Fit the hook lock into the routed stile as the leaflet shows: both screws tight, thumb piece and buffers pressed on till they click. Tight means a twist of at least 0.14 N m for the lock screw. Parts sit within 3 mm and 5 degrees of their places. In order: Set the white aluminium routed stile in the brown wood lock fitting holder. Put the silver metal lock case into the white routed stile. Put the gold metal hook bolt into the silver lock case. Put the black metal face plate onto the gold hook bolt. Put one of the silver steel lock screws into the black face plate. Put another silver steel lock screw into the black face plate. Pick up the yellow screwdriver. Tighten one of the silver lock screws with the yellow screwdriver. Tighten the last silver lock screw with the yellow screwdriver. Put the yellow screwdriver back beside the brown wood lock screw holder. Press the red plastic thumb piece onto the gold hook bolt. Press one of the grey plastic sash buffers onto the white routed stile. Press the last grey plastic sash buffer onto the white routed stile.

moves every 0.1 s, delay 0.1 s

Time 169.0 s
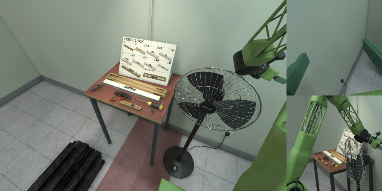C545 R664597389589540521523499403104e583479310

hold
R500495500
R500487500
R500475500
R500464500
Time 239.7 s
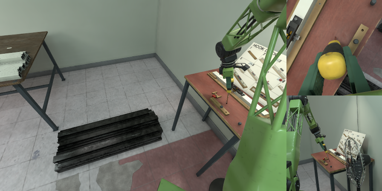C545 R629632404530594484454500411032e586493333

hold
hold
R501505501502500502500
hold
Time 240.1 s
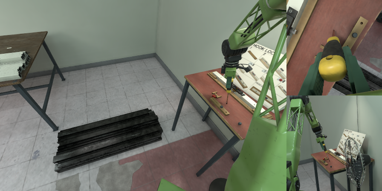C545 R628632404525596486454500411031e587492333

hold
R500495501
R501484501
R503471503500498501500
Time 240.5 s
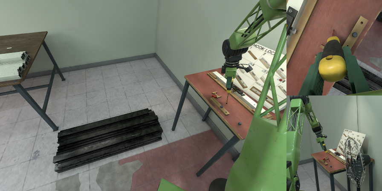C545 R628631404524596487454500411031e587492331

R505465507499494502500
R509471514497489504500
R515481520497483505500
R519492528497478507500
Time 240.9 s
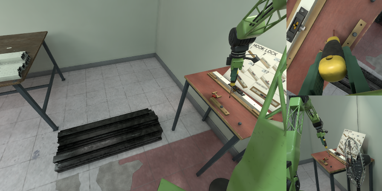C545 R631617409521597488465496406031e588490328

R522496531497474508500
R524499533497472508500
R524500533498471508500
R524499533500470508500
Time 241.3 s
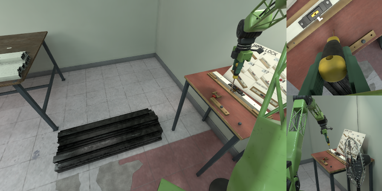C545 R640616422513599490505489401031e596497336

R524499534501470507500
R523500534502470507500
R523500533502470507500
R521500529503473506500
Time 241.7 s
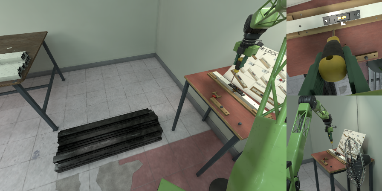C545 R651616437505600495549493413031e605507345

R516501525503477504500
R512502516503484502500
R507504510502490501500
R503503504
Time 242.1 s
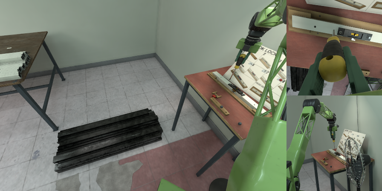C545 R657616446501600499572499430031e610512348

R500503501
R500502500
hold
hold
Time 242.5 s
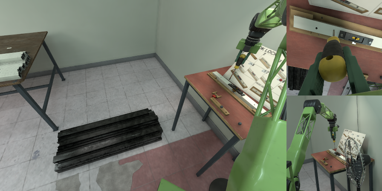C545 R657617447500600500574500433031e610513349

hold
R499500496
R499500492
R499499487
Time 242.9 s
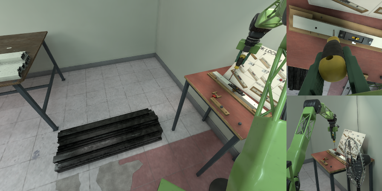C545 R657617445501600500574500433031e610512348

R499500483
R499500482500500501500
R499500485
R500502492
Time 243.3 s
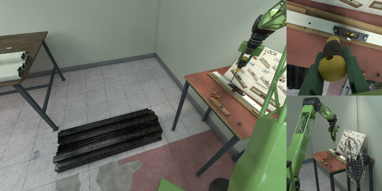C545 R657618439500600500574500433031e610508344

R500502497
R500503500
R500504500
R500504500
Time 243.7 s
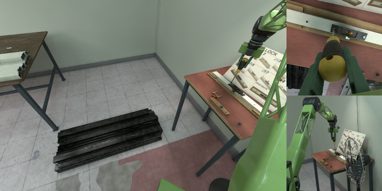C545 R657619438500600500574500433031e610508344

R500504500
hold
hold
R499503501500517500500
R499503502500534500500
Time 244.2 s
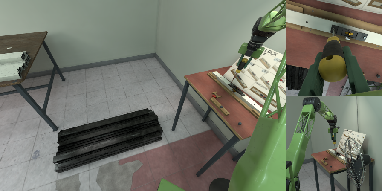C545 R657619438500600500572500431031e610508344

R499503503500540501500
R499503503500540501500
R499503503500541500500
R500503503500541500500
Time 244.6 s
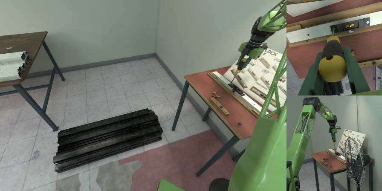C545 R656619439500600500529500404031e610509344

R501503503500541501500
R501503503500541501500
R501502503500541500500
R501502503500540500500
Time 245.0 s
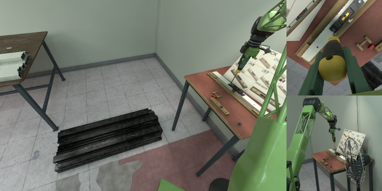C545 R657620440500600500461500408031e610510345

R502502502500540500500
R502502502500541500500
R502502502500541500500
R502502501500541500500
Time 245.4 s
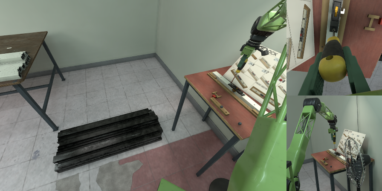C545 R657620441500600500416500446031e610510346

R503502501500541500500
R503502500500541500500
R503502500500541500500
R503502499500541500500
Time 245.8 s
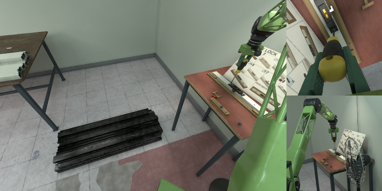C545 R659620441500600500400500505031e611511346

R503502499500540500500
R502502499500540500500
R502502498500541500500
R502502498500541500500
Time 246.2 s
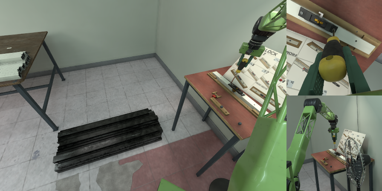C545 R660620441500600500416500554031e612511346

R502502497500541500500
R501502498500541500500
R501502497500541500500
R500502497500540500500
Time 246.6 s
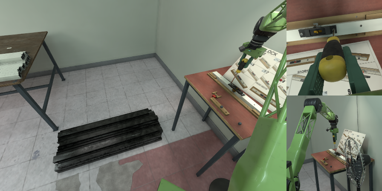C545 R660620440500600500470500595031e612510345

R500502497500540500500
R500502498499541500500
R499502498499541500500
R499502497500541500500
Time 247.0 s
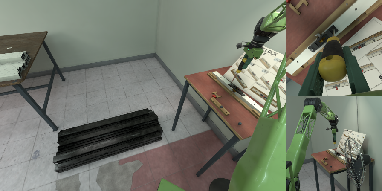C545 R660620439500600500530500595031e612510345

R498502497500541500500
R498502498499540500500
R497502499499540500500
R497502499500541500500
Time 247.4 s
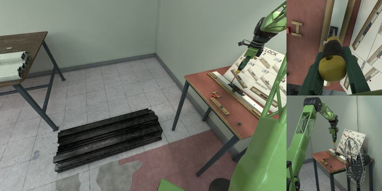C545 R660620438500600500579500561031e611509344

R497502499500541500500
R498502500499540500500
R498502500500540500500
R498502500500535500500
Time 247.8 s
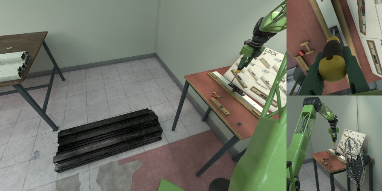C545 R658620437500600500600500505031e611508344

R499502500500520500500
R500502500499507500500
hold
R500502500
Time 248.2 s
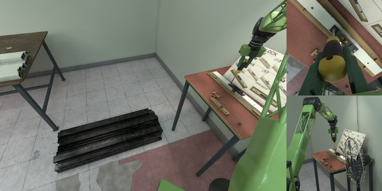C545 R658620437500600500598500479031e610508344

R500502500500498500500
R500501500500494500500
R501499500500492500500
R501497500500493500500
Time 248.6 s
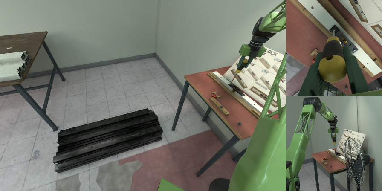C545 R658620437500600500599500484031e610508343

R501495500500490500500
R501496500500478500500
R502498500500466500500
R503500500500461500500
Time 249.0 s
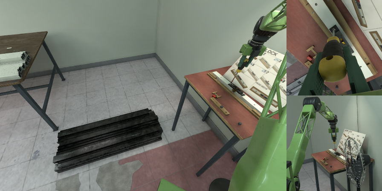C545 R658618437500600500600500509031e611508343

R503500501500460500500
R503500501500460500500
R502500501500460500500
R502500501500460500500
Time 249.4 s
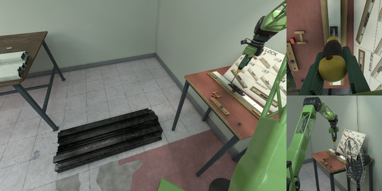C545 R660618438500600500577500564031e611509343

R501500502500459500500
R501500503500459500500
R501500503500459500500
R501500503500459500500
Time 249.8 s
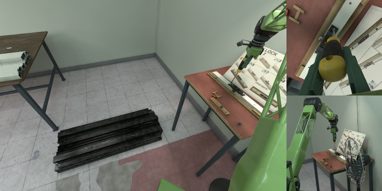C545 R660618438500600500533500595031e612509344

R500500503500459500500
R499500503500459500500
R499500503500459500500
R499499502500459500500
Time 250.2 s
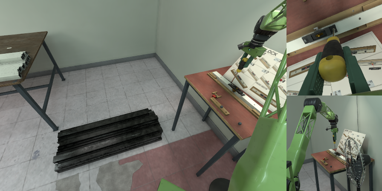C545 R660619440500600500464500593031e612510345

R499500502500458500500
R499500502500458500500
R498500502500459500500
R497500501500459500500
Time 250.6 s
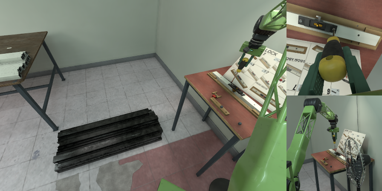C545 R660618441500600500416500554031e611511346

R497500501500459500500
R498499501500459500500
R497499500500459500500
R497500500500459500500
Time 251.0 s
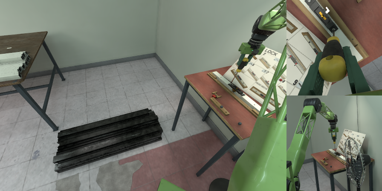C545 R658618441500600500400500496031e611510346

R497500499500459500500
R498500499500459500500
R498499498500459500500
R498500498500459500500
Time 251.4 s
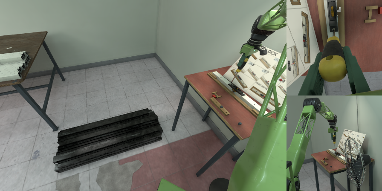C545 R657618441500600500417500445031e610510346

R498500498500458500500
R498501498500458500500
R498502498500459500500
R499503498500466500500
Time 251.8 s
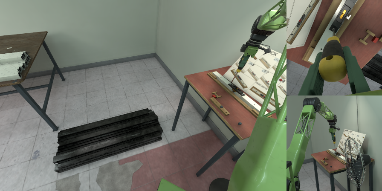C545 R657619440500600500473500404031e610509345

R500503499500488500500
R500504500500511500500
R500503502500528500500
R501503502500537500500
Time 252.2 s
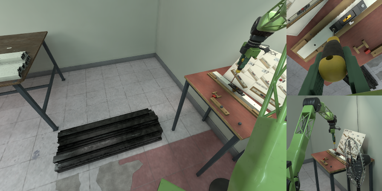C545 R656620440500600500485500401031e610509345

R502503503500541500500
R502503502500542500500
R502503502500542500500
R503503502500542500500
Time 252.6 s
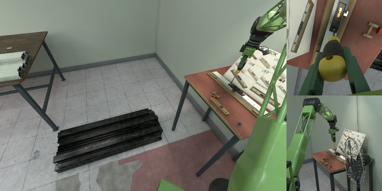C545 R657620441500600500428500431031e610510346

R503503502500542500500
R503503501500542500500
R503503500500542500500
R503503500500542500500
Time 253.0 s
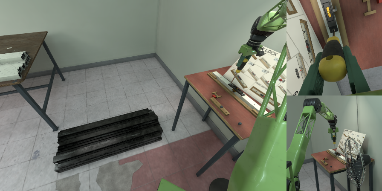C545 R658620441500600500401500485031e611511346

R503503499500542500500
R503503499500542500500
R503503499500542500500
R503503498500542500500
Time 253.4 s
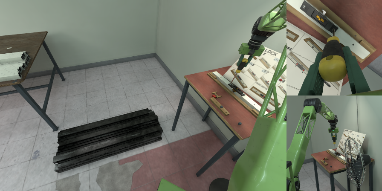C545 R659620441500600500411500546031e612511346

R502503497500542500500
R502503497500542500500
R501503498500542500500
R501503497500542500500
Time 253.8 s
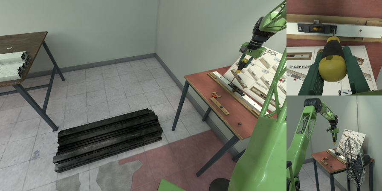C545 R660620440500600500454500589031e612511345

R501503497500542500500
R500503497500542500500
R500503498499542500500
R499503498499542500500
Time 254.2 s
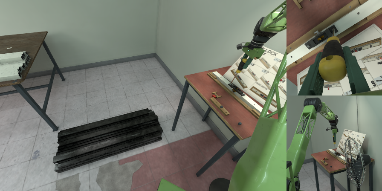C545 R660620439500600501507499600031e612510345

R499503497500542500500
R499503497500542500500
R498503498500542500500
R498503499499542500500
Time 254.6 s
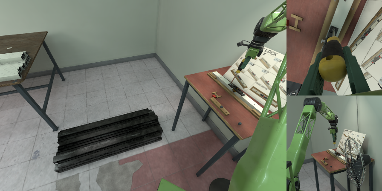C545 R660620438500600501563500577031e612509344

R498503499500542500500
R498503499500542500500
R497503499500542500500
R497503500499541500500
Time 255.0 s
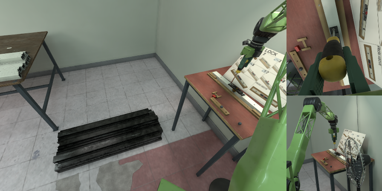C545 R659620437500600501598500519031e611508344

R498503500500534500500
R499503500500519501500
hold
hold
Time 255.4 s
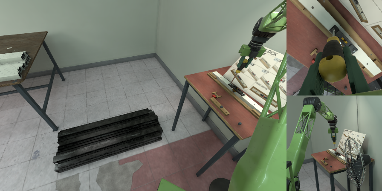C545 R658620437500600501598500480031e610508344

hold
R500501500499496500500
R501500500500493500500
R501497500500493500500
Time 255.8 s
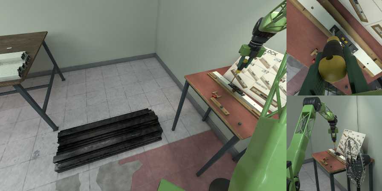C545 R658620437500600500598500482031e610508344

R501495500500493500500
R501496500500481500500
R502498500500467500500
R503500500500461500500
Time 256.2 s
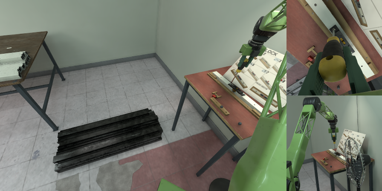C545 R658619437500600500600500507031e611508343

R503500501500461500500
R503499501500461500500
R502500501500460500500
R502500501500459500500
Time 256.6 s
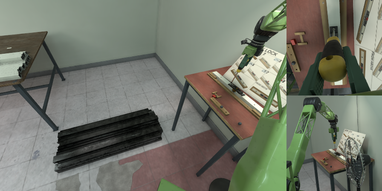C545 R660618438500600500579500562031e611509343

R502500502500459500500
R501500503500459500500
R501500503500459500500
R501500503500459500500
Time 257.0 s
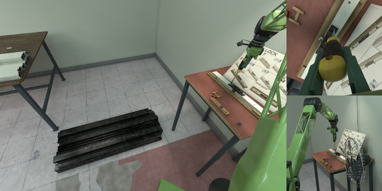C545 R660619439500600500528500596031e612509344

R500500503500459500500
R499500503500459500500
R499500502500459500500
R500500502500459500500
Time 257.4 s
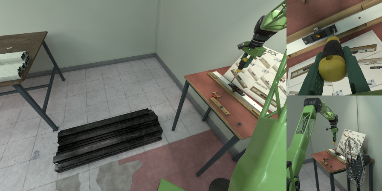C545 R660618440500600500467500594031e612510345

R499500502500459500500
R498500502500459500500
R498500502500458500500
R498500502500458500500
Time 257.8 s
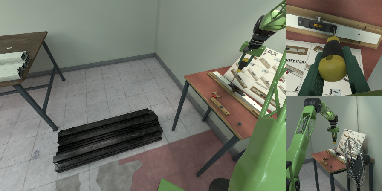C545 R660619441500600500423500564031e612510345

R497500501500459500500
R497499501500459500500
R497499500500459500500
R497500500500459500500
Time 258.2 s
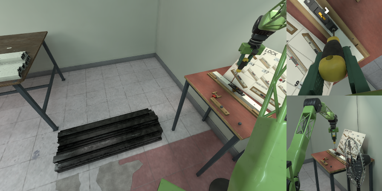C545 R659619441500600500400500506031e611511346

R497500499500459500500
R498500499500459500500
R498500499500459500500
R498500498500459500500
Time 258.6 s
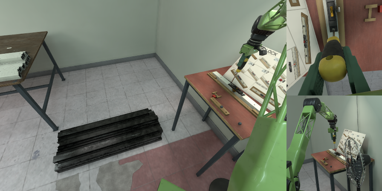C545 R657619441500600500419500441031e610510346

R498500498500459500500
R498500498500459500500
R498501498500458500500
R499502497500462500500
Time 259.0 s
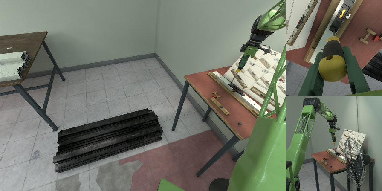C545 R657619440500600500469500405031e610509345

R500504498500483500500
R500505500500506500500
R500503502500525500500
R501503503500537500500
